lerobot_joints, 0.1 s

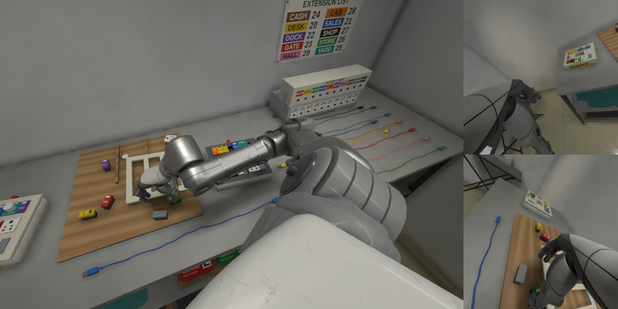R joints 24 59 -49 140 29 -70 46, 485 -192 95, 1 0 -100, 87 49 1, 74, tips 11 6 134, 26 96 135, 7 96 135, -11 44 71. L joints 35 138 -59 133 103 -19 18, 406 563 309, 0 0 -100, -100 0 0, 104, tips 9 10 133, 25 -112 135, 6 -113 135, -11 -113 131. Torso joints 783. Base. Head -52 46. Camera 102 -63 643, 42 -55 -72, -79 -61 0
{"right_j1.pos": 23.6, "right_j2.pos": 59.4, "right_j3.pos": -48.6, "right_j4.pos": 139.9, "right_j5.pos": 29.0, "right_j6.pos": -70.0, "right_j7.pos": 46.4, "right_grip.pos": 72, "right_thumb_x.pos": 11.2, "right_thumb_y.pos": 5.6, "right_thumb_z.pos": 134.2, "right_index_x.pos": 25.8, "right_index_y.pos": 96.5, "right_index_z.pos": 135.3, "right_middle_x.pos": 6.9, "right_middle_y.pos": 96.0, "right_middle_z.pos": 135.3, "right_ring_x.pos": -10.6, "right_ring_y.pos": 43.5, "right_ring_z.pos": 71.2, "left_j1.pos": 35.2, "left_j2.pos": 137.5, "left_j3.pos": -59.4, "left_j4.pos": 132.8, "left_j5.pos": 102.6, "left_j6.pos": -19.3, "left_j7.pos": 18.5, "left_grip.pos": 100, "left_thumb_x.pos": 8.8, "left_thumb_y.pos": 9.9, "left_thumb_z.pos": 133.1, "left_index_x.pos": 24.9, "left_index_y.pos": -112.5, "left_index_z.pos": 134.8, "left_middle_x.pos": 6.5, "left_middle_y.pos": -112.6, "left_middle_z.pos": 135.3, "left_ring_x.pos": -11.4, "left_ring_y.pos": -113.2, "left_ring_z.pos": 131.3, "t1.pos": 782.7, "forward.pos": 0.0, "left.pos": 0.0, "turn_left.pos": 0.0, "pan.pos": -52.5, "tilt.pos": 45.9}

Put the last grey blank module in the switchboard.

{"right_j1.pos": 25.7, "right_j2.pos": 58.8, "right_j3.pos": -50.9, "right_j4.pos": 138.1, "right_j5.pos": 33.0, "right_j6.pos": -65.4, "right_j7.pos": 39.3, "right_grip.pos": 72, "right_thumb_x.pos": 11.3, "right_thumb_y.pos": 5.5, "right_thumb_z.pos": 134.2, "right_index_x.pos": 25.8, "right_index_y.pos": 96.7, "right_index_z.pos": 135.3, "right_middle_x.pos": 6.9, "right_middle_y.pos": 95.8, "right_middle_z.pos": 135.3, "right_ring_x.pos": -10.6, "right_ring_y.pos": 43.1, "right_ring_z.pos": 70.9, "left_j1.pos": 35.3, "left_j2.pos": 137.5, "left_j3.pos": -59.4, "left_j4.pos": 132.8, "left_j5.pos": 102.6, "left_j6.pos": -19.3, "left_j7.pos": 18.4, "left_grip.pos": 100, "left_thumb_x.pos": 8.8, "left_thumb_y.pos": 9.9, "left_thumb_z.pos": 133.1, "left_index_x.pos": 24.9, "left_index_y.pos": -112.5, "left_index_z.pos": 134.8, "left_middle_x.pos": 6.5, "left_middle_y.pos": -112.6, "left_middle_z.pos": 135.3, "left_ring_x.pos": -11.4, "left_ring_y.pos": -113.2, "left_ring_z.pos": 131.3, "t1.pos": 782.8, "forward.pos": 0.0, "left.pos": 0.1, "turn_left.pos": 0.0, "pan.pos": -52.4, "tilt.pos": 45.9}
